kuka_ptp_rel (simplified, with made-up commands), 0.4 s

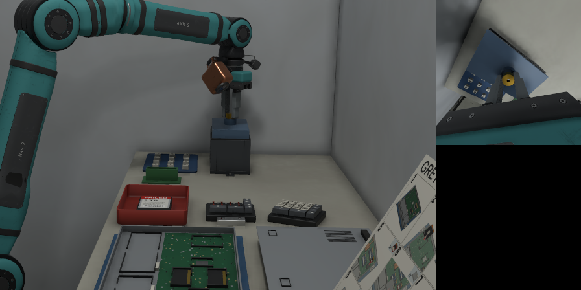R joints -26 12 86 0 82 169, 702 319 154, 0 0 -100, 61 -79 0, 23. Camera 227 -1626 501, 22 95 -21, 98 -22 2

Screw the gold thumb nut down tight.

PTP_REL {A1 0.08, A2 0.00, A3 -0.05, A4 0.05, A5 0.09, A6 -14.68}
GRIP(38.2)
